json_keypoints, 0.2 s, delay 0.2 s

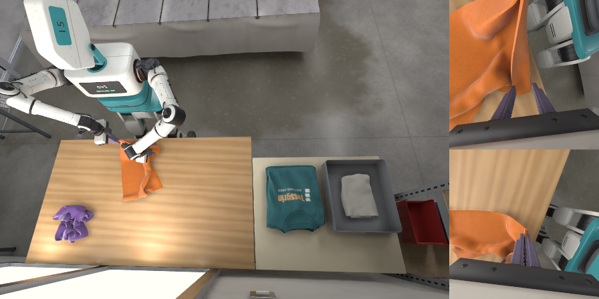R 321 -42 138, -5 5 -100, -99 -14 4, 3. L 336 144 50, -42 2 -91, -88 22 42, 45. Base. Camera 844 684 1316, -36 -8 -93, 0 100 -8
{"right": {"points": [327.2, -48.2, 257.9, 332.4, -40.0, 137.8, 309.7, -43.3, 138.8]}, "left": {"points": [387.2, 141.5, 159.1, 307.7, 151.4, 64.0, 364.9, 137.3, 36.9]}, "base": [0.0, 0.0, 0.000]}

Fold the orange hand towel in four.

{"right": {"points": [327.2, -48.2, 258.0, 330.8, -40.2, 137.9, 311.0, -43.1, 138.7]}, "left": {"points": [376.8, 143.7, 157.1, 297.2, 153.7, 62.2, 354.2, 139.6, 34.9]}}
